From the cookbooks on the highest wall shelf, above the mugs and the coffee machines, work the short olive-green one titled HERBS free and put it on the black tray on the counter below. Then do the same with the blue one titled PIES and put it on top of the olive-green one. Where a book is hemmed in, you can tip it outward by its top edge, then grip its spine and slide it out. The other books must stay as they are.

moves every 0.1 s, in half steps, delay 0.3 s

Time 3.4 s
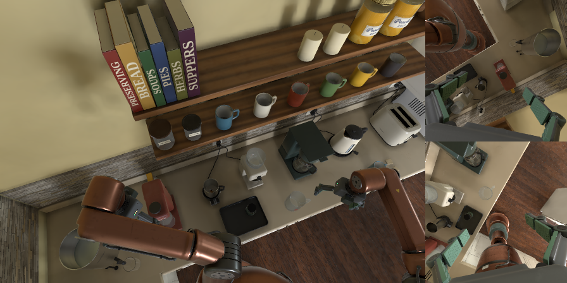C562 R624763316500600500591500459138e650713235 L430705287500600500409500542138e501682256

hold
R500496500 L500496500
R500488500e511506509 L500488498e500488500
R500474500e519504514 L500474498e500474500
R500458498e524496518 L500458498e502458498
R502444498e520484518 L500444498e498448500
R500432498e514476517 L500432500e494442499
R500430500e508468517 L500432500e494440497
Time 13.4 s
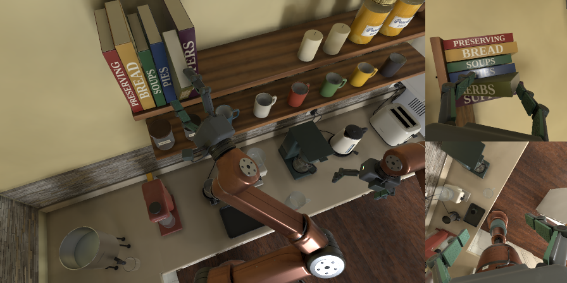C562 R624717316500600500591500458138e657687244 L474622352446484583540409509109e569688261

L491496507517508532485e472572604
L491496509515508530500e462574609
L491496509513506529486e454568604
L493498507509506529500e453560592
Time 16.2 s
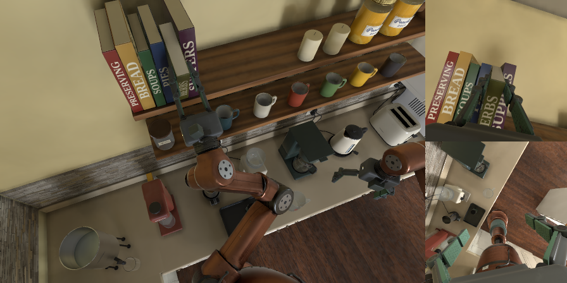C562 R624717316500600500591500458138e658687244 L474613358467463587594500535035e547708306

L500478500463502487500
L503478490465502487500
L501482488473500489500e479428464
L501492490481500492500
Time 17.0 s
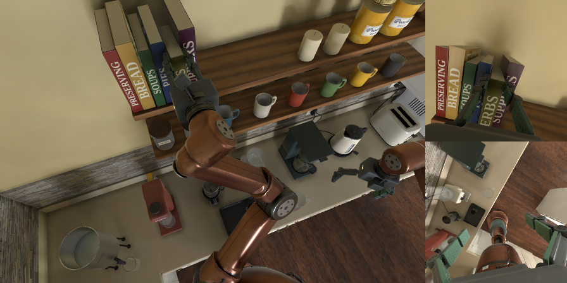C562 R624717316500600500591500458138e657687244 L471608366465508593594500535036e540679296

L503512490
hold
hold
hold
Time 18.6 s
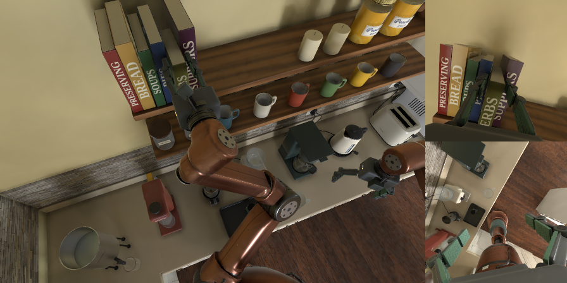C562 R624717316500600500591500458138e657687244 L472610363465504594594500535051e543683296

L500510502504500502500
L498524504510500503500
L497542506521500508500
L499554508531500511500
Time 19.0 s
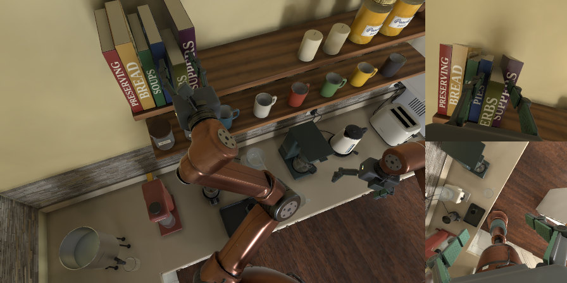C562 R624717316500600500591500458138e657687244 L472610363465504594594500535064e543683296

L497564510539500514500
L497570510543500516500
L493566505539498514500
L494560503529498511500
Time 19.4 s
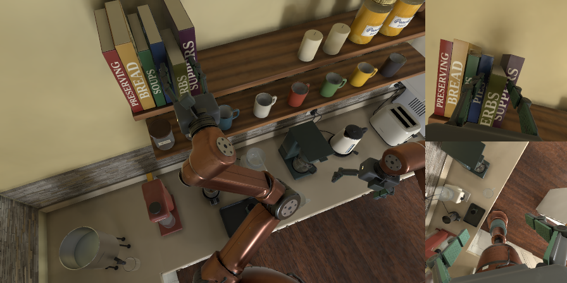C562 R624717316500600500591500458138e657687244 L472615364465495594594500535063e546692299

L494544501518498506500
L496532502
L500518500
L500510500
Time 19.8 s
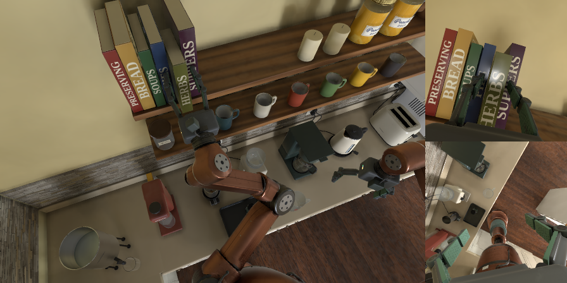C562 R624717316500600500591500458138e657687244 L471626366466473590594500535063e549713306

hold
L498502502500500500460
L498500500500500500460
L498500500500500500460
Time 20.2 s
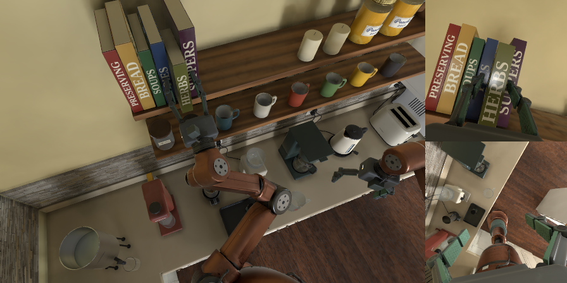C562 R624717316500600500591500458138e657687244 L471630366466469589594500535063e549720308

L500498498500500500460
L500498498500500500460e502494496
L500498498500500500462e502494496
Le507496495
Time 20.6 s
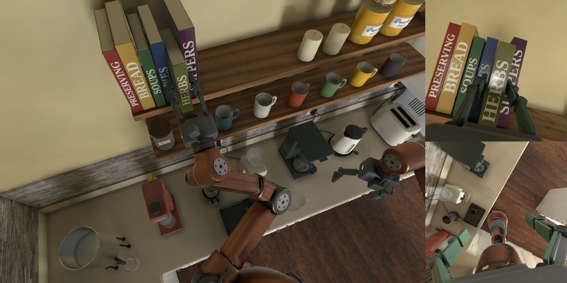C562 R624717316500600500591500458138e657687244 L471630366466469589594500535051e549720308

hold
hold
hold
L500496498
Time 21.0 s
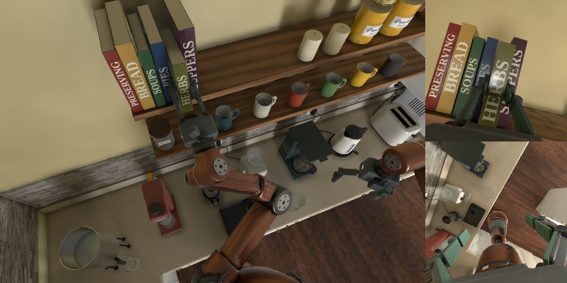C562 R624717316500600500591500458138e657687244 L471630366466469589594500535035e549720307

L500492496
L503486494
L505482486
L511476473
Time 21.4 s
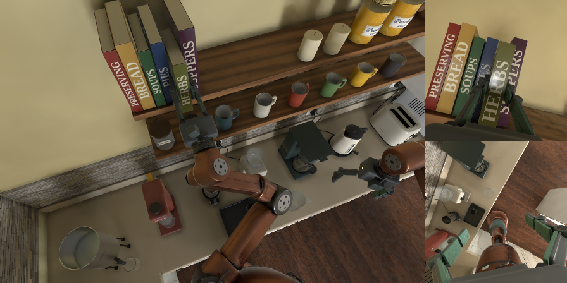C562 R624717316500600500591500458138e657687244 L471630366466469589594500535035e549720307

L517472449
L527470426
L532466411
L535466401
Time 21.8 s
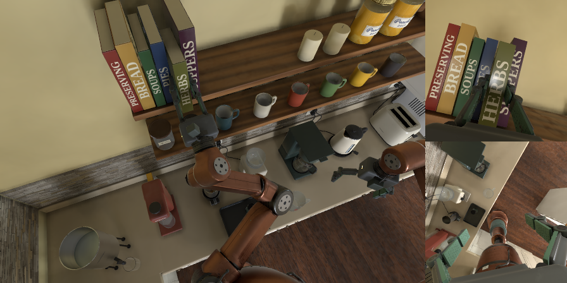C562 R624717317500600500591500458138e657687244 L471629366466471589593500536035e550717306

L538466395e538472453
L540470391e541472446
L535474403e539478449
L529478420
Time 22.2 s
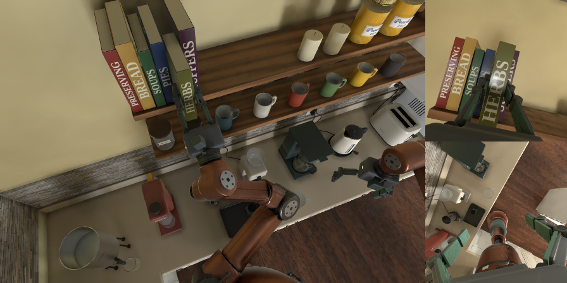C562 R624717316500600500591500458138e657687244 L476625353466471589593500535035e554713301

L519484448
L509490473504502502500
hold
hold
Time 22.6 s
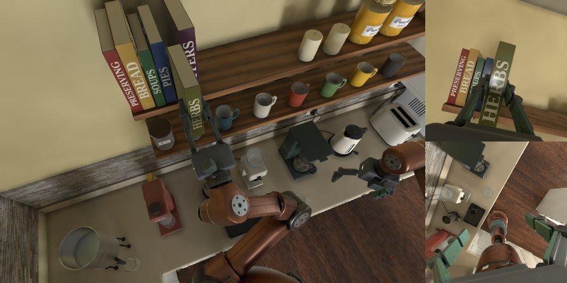C562 R624717316500600500591500458138e657687244 L482621338466471589593500536035e560708293

hold
L500496498504500500500
hold
hold
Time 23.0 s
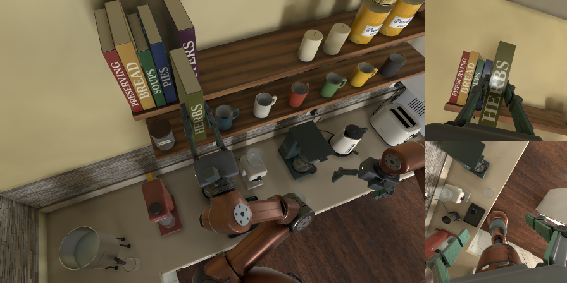C562 R624717316500600500591500458138e657687244 L483620335467470590594500535035e561707291

L510498501
L522500504
L547504508502504500500
L571510513502506498500e519546490
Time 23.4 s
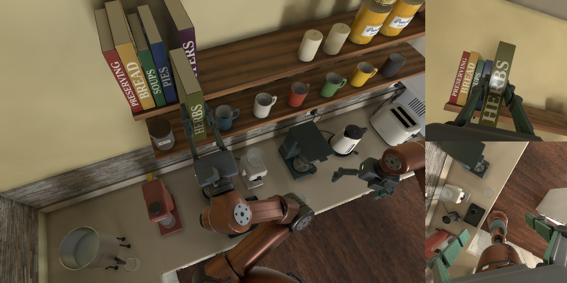C562 R624717316500600500591500458138e657687244 L483620335467470589594500535035e561707291

L597518519502508496500e509572509
L616528527503508494500e491594533
Re500500500 L623540533503506494500e486610539
L625552538503506492500e481616536
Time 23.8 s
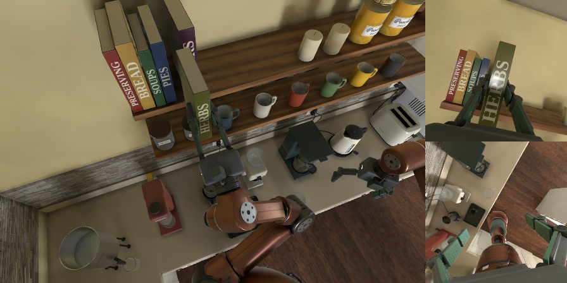C562 R624717316500600500591500458138e657687244 L488621336468470590594499534035e564711289

L621562539505506492500e477618530
L617570537507504491500e474624526
L611578534509504489500e463626527
L607584536509504489500e466626515
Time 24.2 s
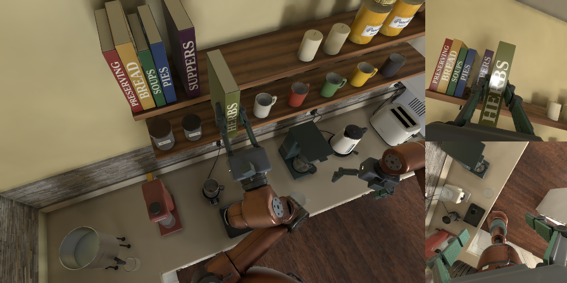C562 R624717316500600500591500458138e657687244 L504626340469471591595496531035e563726294

L601590537511504487500e457626514
L593598537513504487500e460628498
L585600532517506488500e459628488
L580602527519508488500e446624493
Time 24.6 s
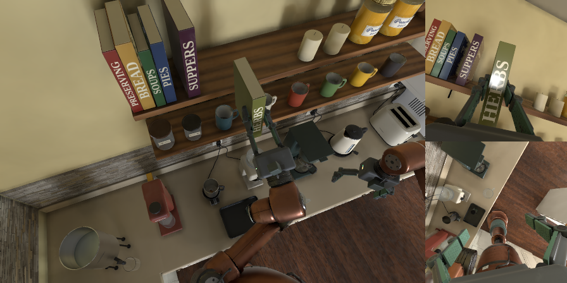C562 R624717316500600500591500458138e657687244 L525639347469471590595489529035e559746297

L578606525519512488500e443624487
L578612523521514488500e442624475
L574620523521518488500e446626455
L573624519521520486500e443624447
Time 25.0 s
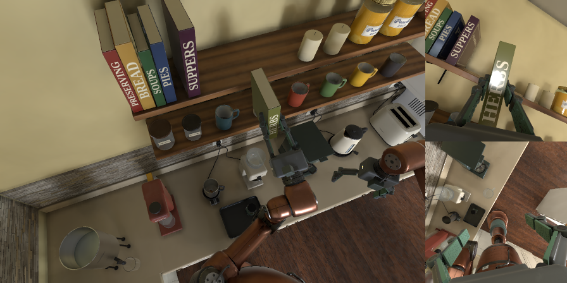C562 R624717317500600500591500458138e657687244 L539655353469466589595480525035e553767296

L567624512521524486500e439618442
L564624508519526486500e435610440
L558626503517528488500e429604437
L554628501515532487500e424598435
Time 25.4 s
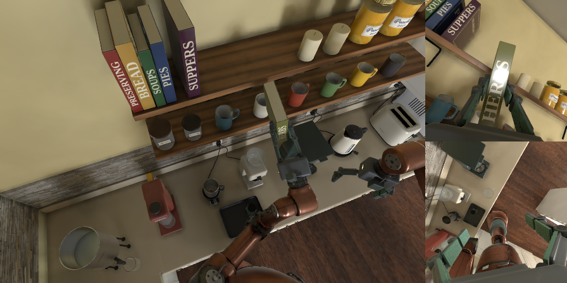C562 R624717317500600500591500458138e657687244 L551674357474459587594471515035e544787290

L549632496513534487500e418592432
L545634494511536487500e414588430
L541636490509538487500e410580429
L536638485507540487500e408572427
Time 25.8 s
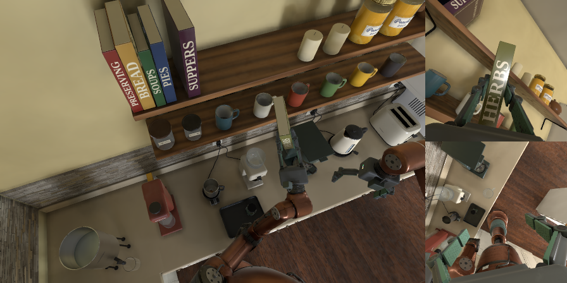C562 R624717316500600500591500458138e657687244 L560692358482453586593464500035e533804280

L532640481503540486500e407566423
L526640478499542486500e407558423
L522640476495542486500e409550421
L517640473493540485500e409542421
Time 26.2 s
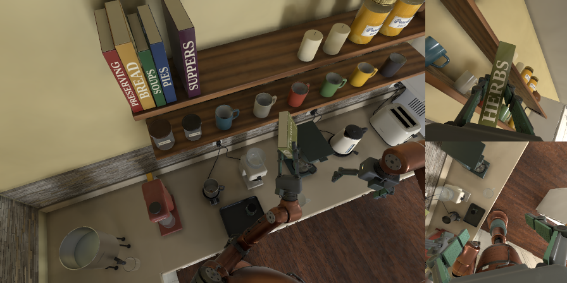C562 R624717316500600500591500458138e657687244 L568714357496449586588458479035e519818269

L511640471489540485500
L505638468487538485500
L499638466483538486500
L493636463481536486500
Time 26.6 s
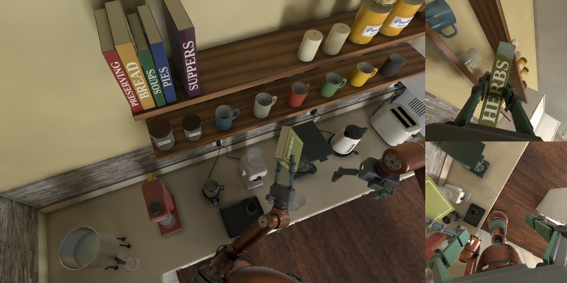C562 R624717316500600500591500458138e657687244 L573739353514450585576450459035e504827256

L486636461479534486500
L482634458477532486500
L476632458475530486500
L470630455473528485500
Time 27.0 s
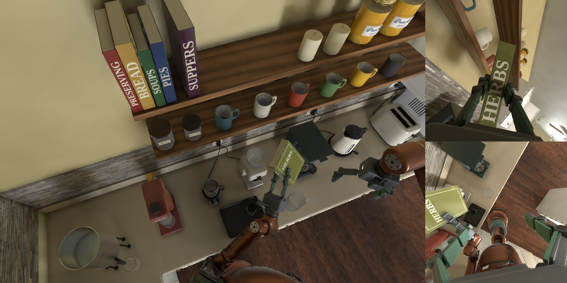C562 R624717316500600500591500458138e657687244 L573762348529456585562441449035e489831244

L464628455471526487500
L458626454471524487500
L454620456469522487500
L450616457469520487500
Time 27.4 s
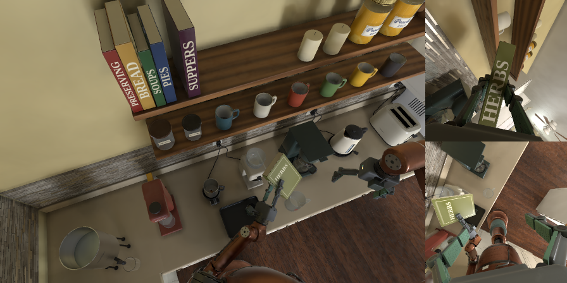C562 R624717316500600500591500458138e657687244 L570784342541466585549430448035e475831231

L442614456467518489500
L436614454465516489500
L428614451463514489500
L420612450463512489500
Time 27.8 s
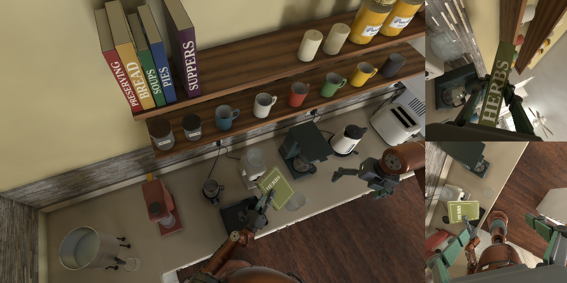C562 R624717316500600500591500458138e657687244 L563804334550478583537419456035e462828221

L414608452463508491500
L408604453463506493500
L404598457463504493500
L397594458463502493500
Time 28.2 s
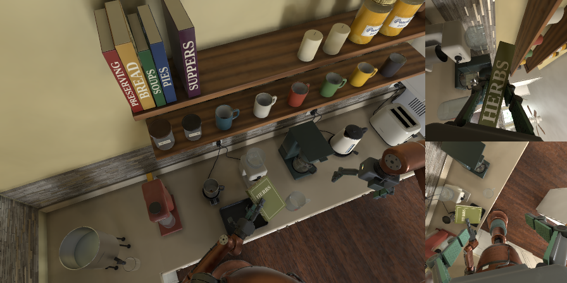C562 R624717316500600500591500458138e657687244 L552823327557492582530409471035e448822214

L393588462463500493500
L391582464464496495500
L400568471468496497500
L414556474474496498500
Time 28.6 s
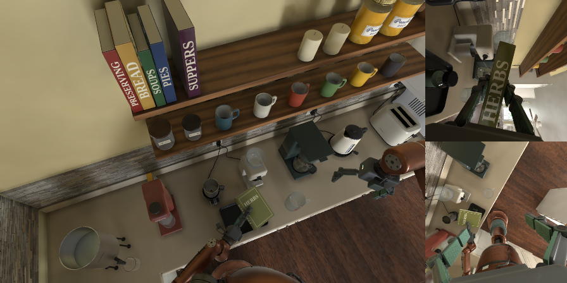C562 R624717316500600500591500458138e657687244 L538839320559507580526404490035e434813209

L435538482482496498500
L455526488488496497500
L475512492
hold
